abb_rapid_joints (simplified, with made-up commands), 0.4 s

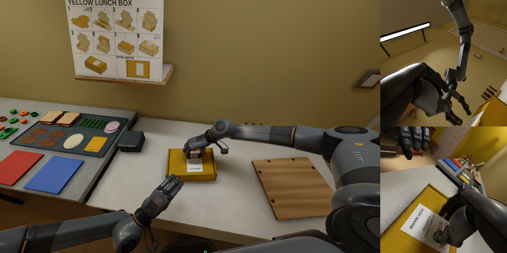R joints 52 61 -81 89 -56 36 107, 495 -88 907, 0 10 -100, 14 98 10, 34, tips 16 20 124, 26 70 124, 6 70 125, -15 70 121. L joints 28 61 -91 109 -117 -58 143, 341 4 964, 69 -63 -37, -9 43 -90, 15, tips 17 -31 124, 25 -62 125, 6 -62 125, -14 -62 121. Torso joints 752. Base. Camera 129 -13 1508, 68 -10 -72, -15 -99 0
T_ROB_R: MoveAbsJ [52.0,60.9,-80.6,89.2,-56.0,35.7,106.6], v10, fine, tool0;
T_ROB_R: g_MoveTo 33.7;
T_ROB_R: Set_thumb [16.1,20.0,124.1];
T_ROB_R: Set_index [25.6,69.9,124.5];
T_ROB_R: Set_middle [5.6,70.4,124.9];
T_ROB_R: Set_ring [-14.6,70.0,121.2];
T_ROB_L: MoveAbsJ [27.6,60.7,-90.8,109.2,-117.3,-58.0,142.7], v10, fine, tool0;
T_ROB_L: g_MoveTo 14.8;
T_ROB_L: Set_thumb [17.2,-30.9,123.9];
T_ROB_L: Set_index [24.9,-62.2,124.6];
T_ROB_L: Set_middle [5.6,-62.2,124.7];
T_ROB_L: Set_ring [-13.9,-62.1,120.7];
Set_torso [751.9];
Set_base [0.0,0.0,0.0];

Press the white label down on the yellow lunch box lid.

T_ROB_R: MoveAbsJ [54.3,60.3,-85.0,90.6,-61.1,33.6,112.7], v80, fine, tool0;
T_ROB_R: g_MoveTo 30.7;
T_ROB_R: Set_thumb [16.4,23.0,123.9];
T_ROB_R: Set_index [25.3,70.5,124.7];
T_ROB_R: Set_middle [5.6,70.3,124.7];
T_ROB_R: Set_ring [-14.9,70.0,121.2];
T_ROB_L: MoveAbsJ [27.6,60.7,-90.9,109.1,-117.4,-58.1,142.8], v10, fine, tool0;
T_ROB_L: g_MoveTo 15.1;
T_ROB_L: Set_thumb [17.1,-31.0,123.9];
T_ROB_L: Set_index [25.0,-61.7,124.5];
T_ROB_L: Set_middle [5.6,-62.4,124.8];
T_ROB_L: Set_ring [-13.8,-62.2,120.9];
